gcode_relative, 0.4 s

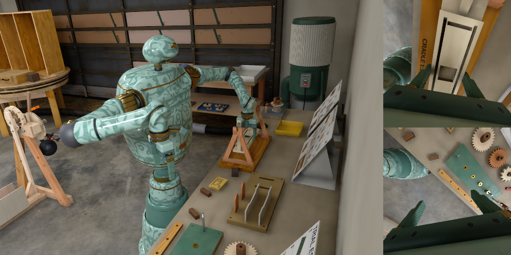R 352 -384 306, 1 0 -100, 90 -43 1, 110. L 334 361 97, 0 0 -100, 99 14 0, 72. Base. Camera 978 -1076 872, -53 74 -41, 83 55 -7

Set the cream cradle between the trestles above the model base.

T2 G91 G1 X0.0 Y1.0 Z-13.4 A0.5 B-0.1 C-0.9 S61.6
